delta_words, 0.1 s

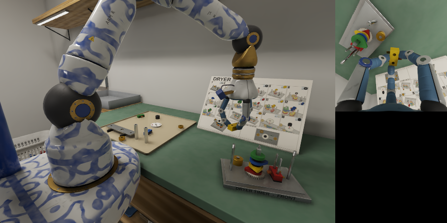R 230 183 470, 6 100 6, -1 -6 100, 26, tips 0 -12 146, 24 13 147, -20 12 146. Base. Camera 320, 0 29 96, 100 0 0

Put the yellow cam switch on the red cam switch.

R right 27 up 6 near 35 tipnear 1 ccw 16 tipright 2 close 15t500503499i494497498m504498499 B500500500
